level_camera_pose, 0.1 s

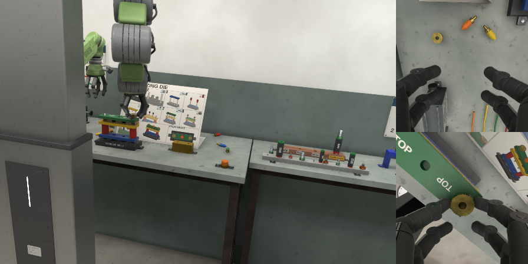R -250 344 1296, 0 100 0, 84 0 55, 29, tips 19 -21 147, 18 23 147, -18 21 147, -18 -21 146. L -487 313 1531, 0 100 0, -23 0 -97, 56, tips 18 36 146, 18 -36 146, -18 -36 146, -18 35 146. Base. Camera 499, 2 30 96, 100 -7 0
R438586574500600500584500555029t500500500i500500500m500500500r500500500 L378578633500600500477500403056t500500500i500500500m500500500r500500500 B500500500

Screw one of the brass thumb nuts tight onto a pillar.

R437586574500600500587500550011t500512495i500481493m500483493r500517494
